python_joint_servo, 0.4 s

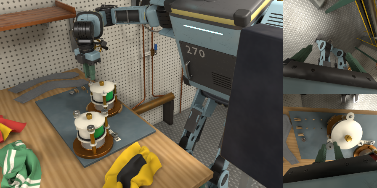R joints 91 73 -68 116 85 -95 -146, 419 -380 965, 0 -1 -100, -14 99 -1, 24. L joints -25 8 3 137 -156 84 -155, 153 221 708, 8 -29 -95, 37 -88 30, 110. Torso joints 448. Base. Camera 976 542 1487, -59 -63 -51, -72 69 -3
right.servo_j([1.584, 1.269, -1.183, 2.028, 1.485, -1.654, -2.546])
right.gripper.move(0.024)
left.servo_j([-0.443, 0.137, 0.049, 2.386, -2.721, 1.462, -2.698])
left.gripper.move(0.110)
torso.move(0.448)
base.move(0.000, 0.000, 0.000)

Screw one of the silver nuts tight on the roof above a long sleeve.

right.servo_j([1.564, 1.265, -1.192, 2.024, 1.467, -1.633, -2.547])
right.gripper.move(0.020)
